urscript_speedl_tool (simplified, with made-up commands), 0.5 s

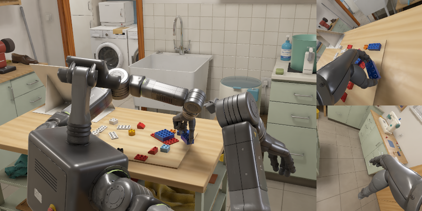R 236 456 687, 0 100 0, 87 0 49, 96, tips 15 -12 123, 21 106 124, 4 106 125, -13 107 122, -28 104 102. L 103 626 1243, 0 100 0, 33 0 -94, 57, tips 15 -10 125, 24 -82 125, 7 -82 125, -10 -41 58, -21 -40 52. Base. Camera 687, -1 36 93, 100 3 0

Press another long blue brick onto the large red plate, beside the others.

right: speedl(in_tool([0.001, -0.001, -0.001, 0.00, 0.00, 0.00]), a=5)
right: rq_move(0)
right: set_thumb([0.000, 0.000, 0.000])
right: set_index([0.000, 0.000, 0.000])
right: set_middle([0.000, 0.000, 0.000])
right: set_ring([0.000, 0.000, 0.000])
right: set_little([0.000, 0.000, 0.000])
left: speedl(in_tool([-0.061, -0.133, -0.041, -0.03, 0.02, 1.02]), a=5)
left: rq_move(142)
left: set_thumb([0.000, 0.000, 0.000])
left: set_index([0.000, 0.000, 0.000])
left: set_middle([0.000, 0.000, 0.000])
left: set_ring([0.000, -0.003, -0.002])
left: set_little([-0.002, -0.003, -0.003])
set_base([0.000, 0.000, 0.000])
